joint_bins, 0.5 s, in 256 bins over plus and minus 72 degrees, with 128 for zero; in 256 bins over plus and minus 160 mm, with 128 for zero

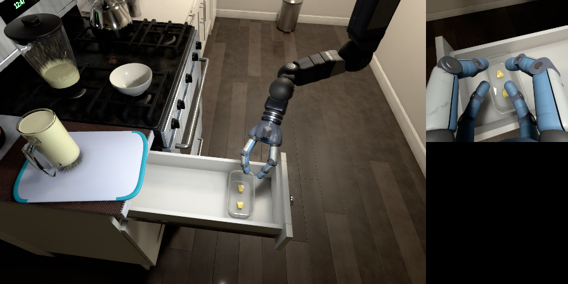R joints -37 -15 99 -56 -35 128, 78 349 168, -9 78 -62, 76 -34 -55, 39, tips 0 -28 146, 27 0 146, 0 28 147, -28 0 147. Torso joints 638. Base. Camera 9 732 774, 30 -54 -79, -87 -50 2

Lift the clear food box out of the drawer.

128 128 128 128 128 128 68 128 128 128 128 128 128 128 128 128 128 128 128 128 218 140 150
